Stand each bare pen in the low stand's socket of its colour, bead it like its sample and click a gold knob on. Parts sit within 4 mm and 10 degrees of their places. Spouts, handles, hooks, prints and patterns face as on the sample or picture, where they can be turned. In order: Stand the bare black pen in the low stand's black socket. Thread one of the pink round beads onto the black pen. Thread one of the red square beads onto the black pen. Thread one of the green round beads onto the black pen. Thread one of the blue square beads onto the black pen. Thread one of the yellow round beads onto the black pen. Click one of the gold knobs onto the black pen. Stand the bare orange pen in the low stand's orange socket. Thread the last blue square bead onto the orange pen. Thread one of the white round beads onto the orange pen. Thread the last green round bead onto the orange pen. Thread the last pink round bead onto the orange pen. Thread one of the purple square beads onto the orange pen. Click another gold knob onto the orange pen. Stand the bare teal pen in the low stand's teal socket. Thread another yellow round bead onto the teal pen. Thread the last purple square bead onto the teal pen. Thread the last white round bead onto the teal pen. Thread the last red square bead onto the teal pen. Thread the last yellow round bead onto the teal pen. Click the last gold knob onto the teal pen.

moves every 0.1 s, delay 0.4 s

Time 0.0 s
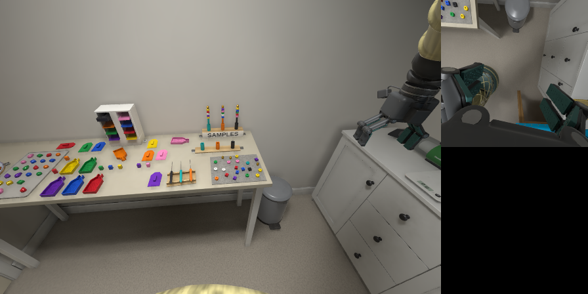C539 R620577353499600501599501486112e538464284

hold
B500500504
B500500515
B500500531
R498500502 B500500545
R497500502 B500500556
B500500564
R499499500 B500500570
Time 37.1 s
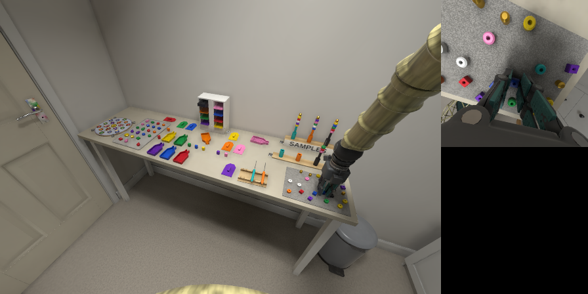C539 R616657372500600501595501469021e591494317

hold
hold
hold
hold
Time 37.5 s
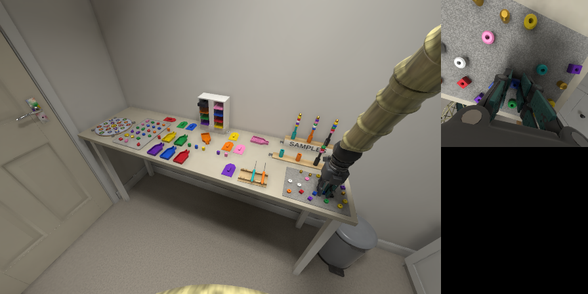C539 R616657372500600501595501469020e592495318

hold
R500489500
R500476502500501500500
R502464509500502500500
R504457518500502500500
R506457529500502500500e486487492
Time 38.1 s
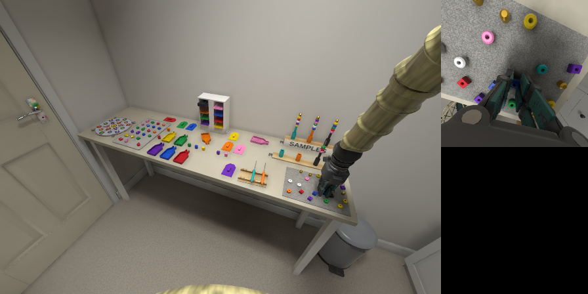C539 R616657372500600501595501469016e591494317

R508460536500502500500
R509462539500502500500
R509462539500502500500
R509463539500502500500
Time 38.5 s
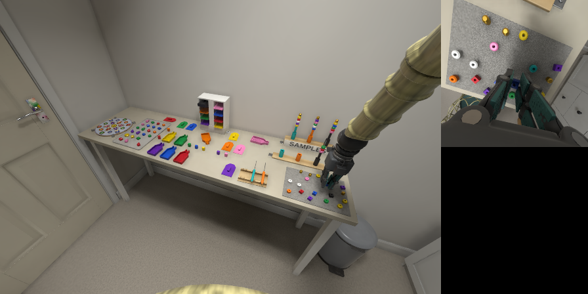C539 R617643376500600502595501467016e589488312

R509465541500503500500
R510473543
R512484543
R510495536
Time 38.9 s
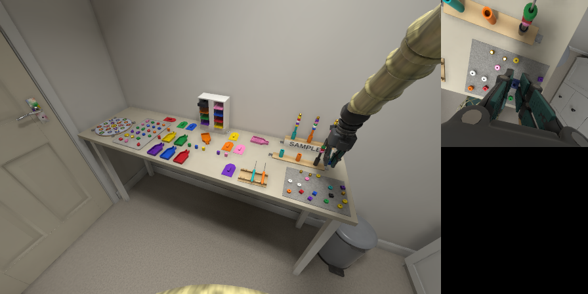C539 R621624394499600501593501464016e584486312

R507502525
R503504512
R501504503
R500505499
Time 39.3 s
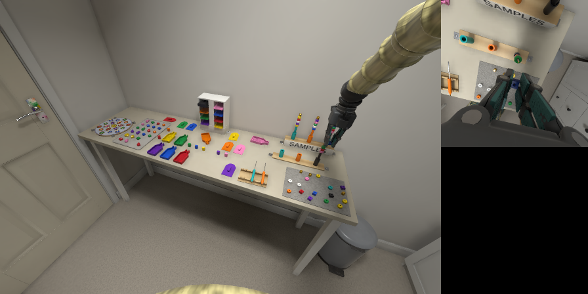C539 R626613412499600500593501462016e585494319

R499506499
hold
hold
R500499500
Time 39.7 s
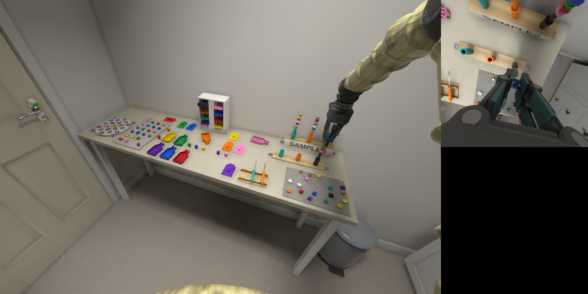C539 R628615417499600501593501462016e586497322

hold
R500502500
R500510500
R500518500
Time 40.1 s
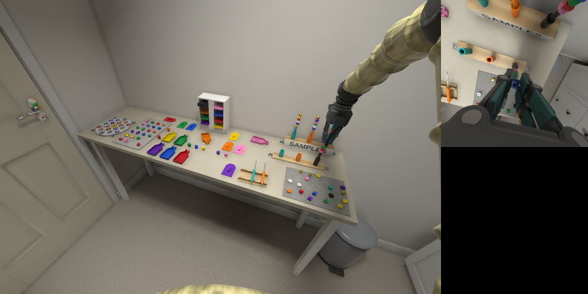C539 R628616417499600501593501462016e586497322

R500518500
R499512500501501500512
hold
R499500499
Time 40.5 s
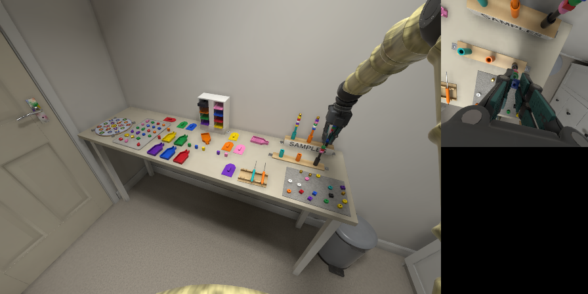C539 R628618417499600501593501462016e586498323

hold
hold
hold
hold
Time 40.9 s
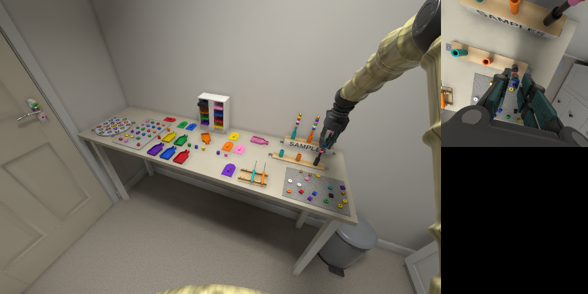C539 R628624417499600502592501461028e587500324

R496499491
R492499481
R488502470500498500500
R486508463499496500500
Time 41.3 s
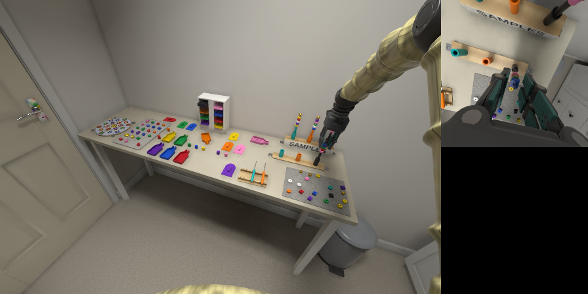C539 R628624417499600502592501461028e587500324

R491525468499493500500
R497540478500490500500
R500548485499491500500
R499545489499493500500
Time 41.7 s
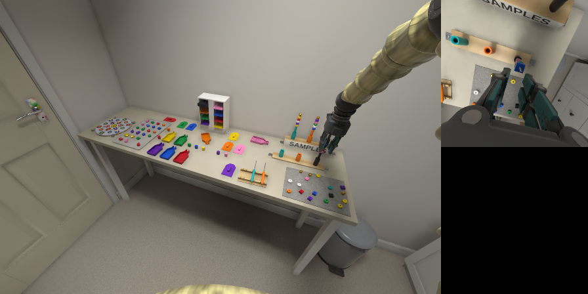C539 R624625407499600502593501463028e586495320

R498533494500495500500
R499521496
R500510498
hold
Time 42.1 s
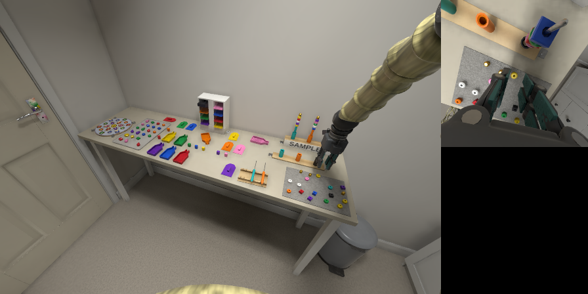C539 R622644397499600501597501476028e590499321

hold
R499499500
R500501500
R500509500
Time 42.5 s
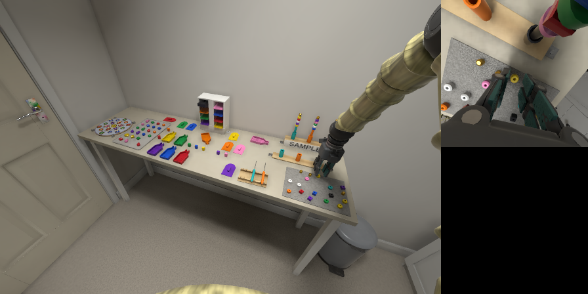C539 R622651397499600501598501478028e592502323

R499516500
R499515500
R500510499
R500504499
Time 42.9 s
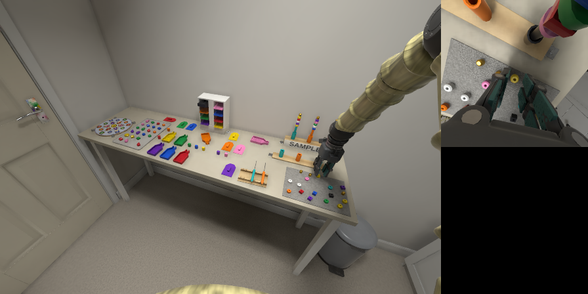C539 R622652397499600501598501478028e593503324

hold
hold
R499500500500500500472
hold
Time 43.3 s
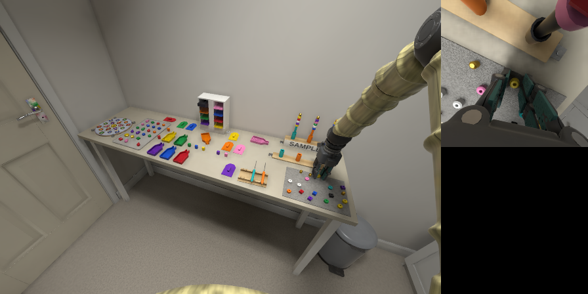C539 R622657397499600501598501478028e593506326

hold
R500499500
hold
hold
hold
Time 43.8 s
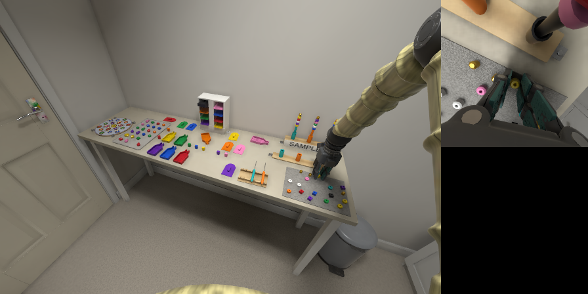C539 R622657397499600501598501478014e593506326

hold
R500490500
R500478501500501499500
R500463503500503499500
R499454505500504500500
R501448509500505500500
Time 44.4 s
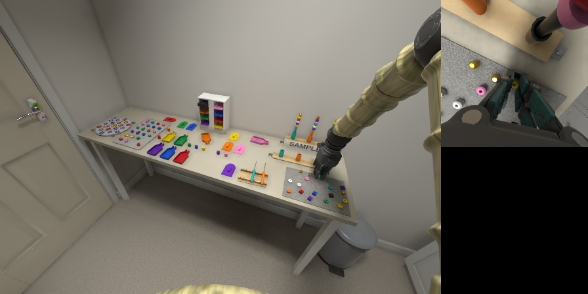C539 R622656396499600501598501478014e593505325

R503448512500506500500
R503449515500507500500
R503452517500507500500
R506460525500506500500
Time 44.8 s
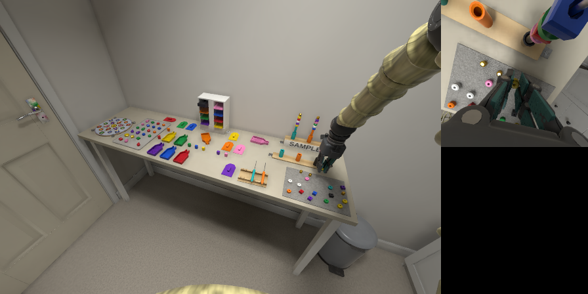C539 R622640398500600502597501474014e589495319

R510474532499504500500
R510490530
R507501523
R503505512501500500500
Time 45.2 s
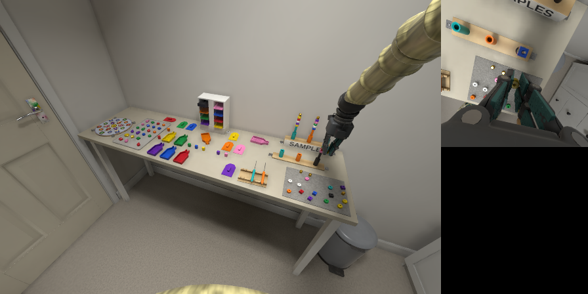C539 R624620404500600502594501465014e585490316

R501504503
R500505499
R499506500
hold
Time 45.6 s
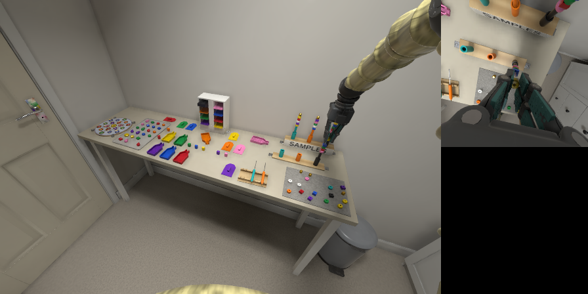C539 R627614416500600500592500462014e585495320

R500501500
hold
hold
hold
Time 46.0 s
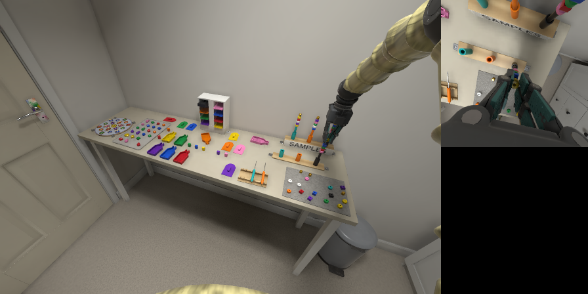C539 R628616417500600501592501462014e586497322

hold
R500505500
R500511500
R500511500
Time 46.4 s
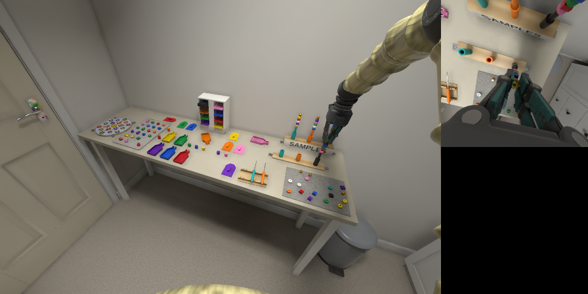C539 R628616417500600501592501462014e586497322

R500506500500500500514
R499501500
hold
hold
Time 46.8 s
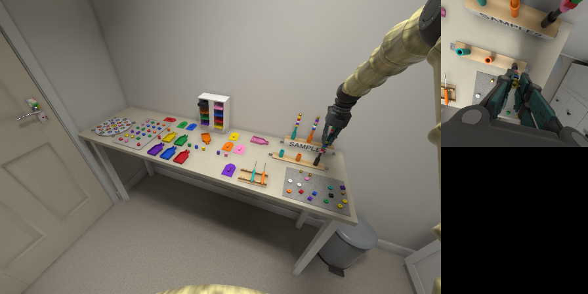C539 R628620417500600501592501462014e587499323

hold
hold
hold
R496499492
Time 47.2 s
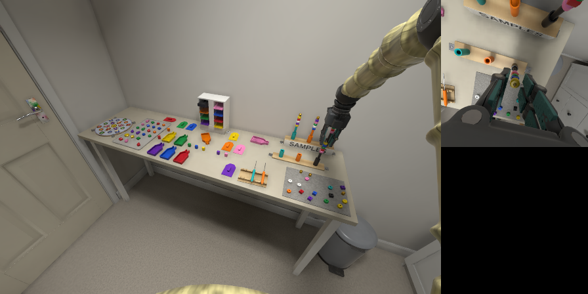C539 R628620417500600501592501462028e587499323

R492499482e492487491
R486500472
R480505468
R475518478
R471531491
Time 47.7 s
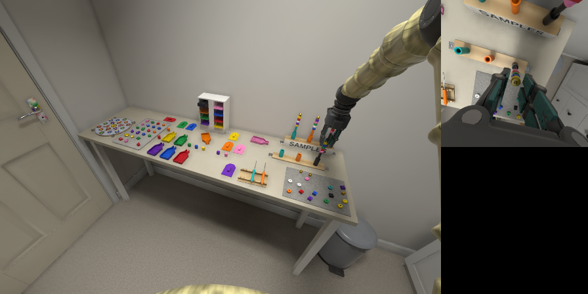C539 R626620413500600501592501462028e585496321

R469539499
R470539500
R475538499
R481536499
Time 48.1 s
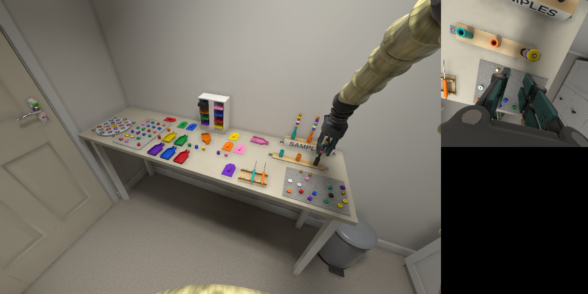C538 R616628405500600502592501462028e580492320

R488530500
R493520501
R496508500
R498502500
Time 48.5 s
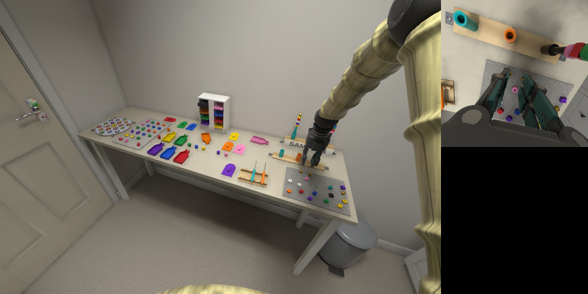C539 R605644404500600501592500462028e576500327

hold
R500500500
hold
R501499499
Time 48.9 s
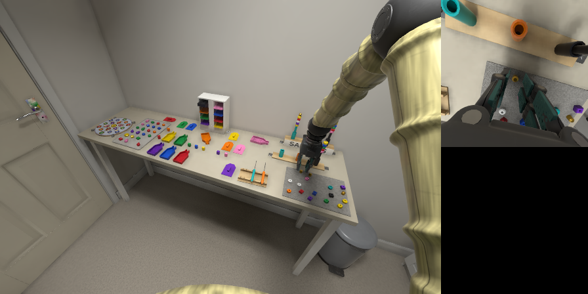C539 R603650404500600501592501462028e575503329

hold
R501499499
R501499499
hold
hold
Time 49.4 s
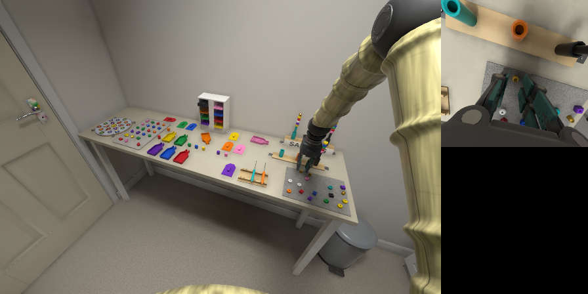C539 R604650404500600501592501462028e576503329

hold
R500509500
R500517500
R500517500
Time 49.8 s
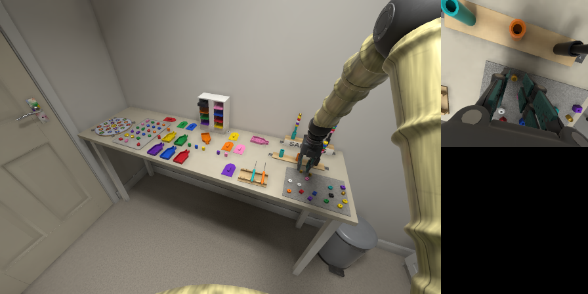C539 R604650404500600501592501462028e576503329

R500510500
R499504499
hold
R500500500
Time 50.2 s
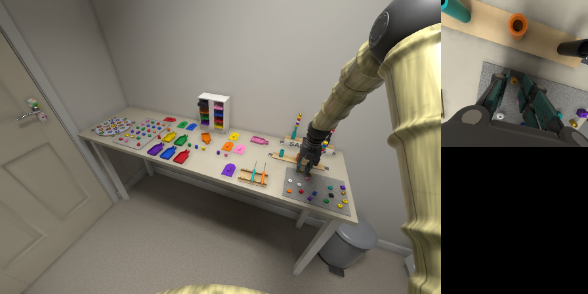C539 R604655404500600501592501462028e577506331

R500500500500500500472
hold
hold
hold
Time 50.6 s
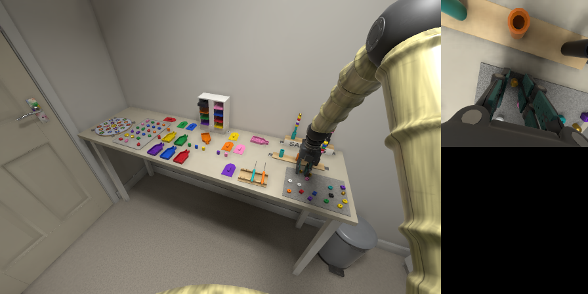C539 R604656404500600501592501462028e577507331

hold
hold
hold
hold
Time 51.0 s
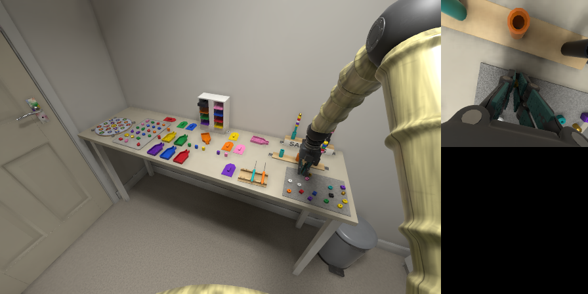C539 R604656404500600501592501462009e577507331

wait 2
R499500501
hold
R499500500
hold
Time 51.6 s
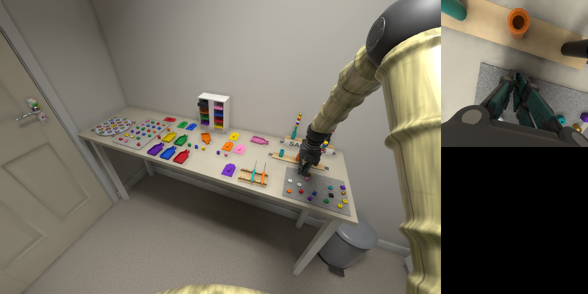C539 R604656404500600501592501462008e577507331

hold
R500491500
R500481500
R503468500
R507460500
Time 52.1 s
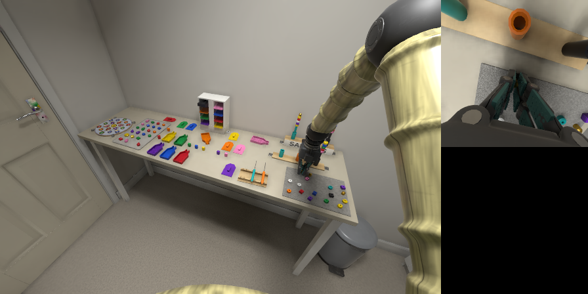C539 R604657404500600501592501462008e577507332

R513456501
R518456501
R520455502
R521456502
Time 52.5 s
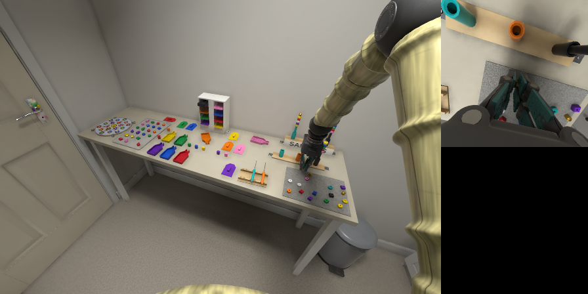C539 R605644404500600501592501462008e576500326

R523458505
R524462510
R525475519
R525487526
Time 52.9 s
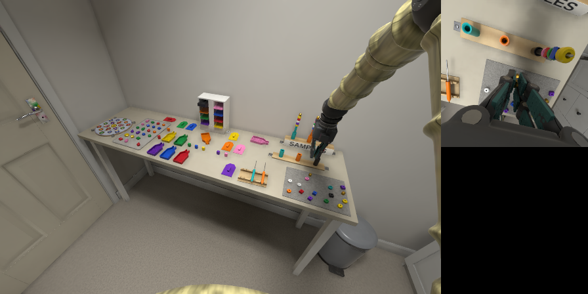C539 R614625405500600501592501462008e579491318

R519498524
R511504517
R505503508
hold
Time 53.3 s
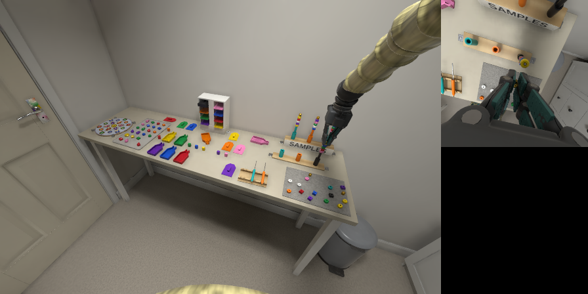C539 R625613412499600501592501462008e584492318

hold
hold
hold
R499502500
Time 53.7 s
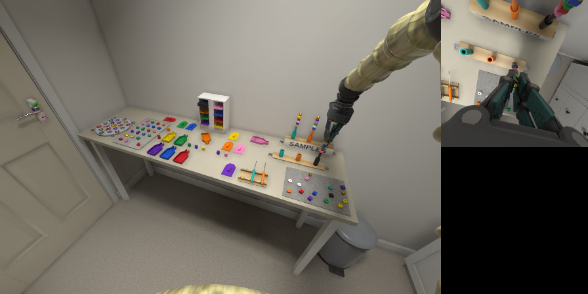C539 R628614417500600501592501462008e586496321

R499504500
R499505500
R500505500
R500504500
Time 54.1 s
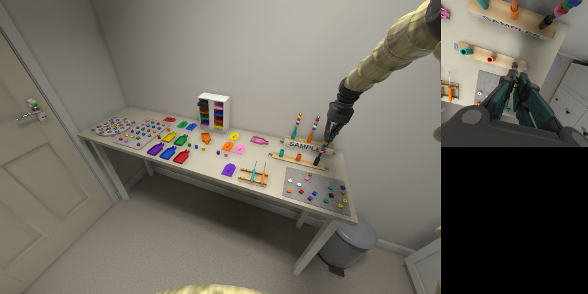C539 R628614417500600501592501462008e586496321

R500504500
R500504500
R500505500
R499506500
